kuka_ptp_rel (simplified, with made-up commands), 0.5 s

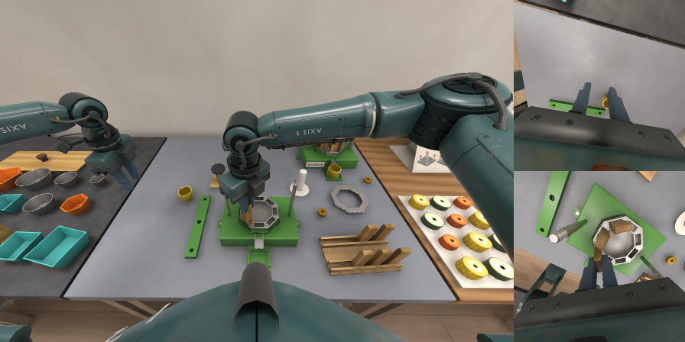R joints 99 11 -102 99 -83 79 42, 394 25 145, -1 0 -100, 70 -71 -1, 11. L joints 105 61 -112 95 -83 81 -59, 476 355 151, 0 0 -100, 100 -1 0, 31. Torso joints 442. Base. Head 0 43. Camera 112 0 526, 73 0 -68, 0 -100 0

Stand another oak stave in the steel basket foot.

R: PTP_REL {A1 -1.05, A2 -0.21, A3 -0.88, A4 -0.13, A5 -1.15, A6 -0.94, A7 0.19}
R: GRIP(0.0)
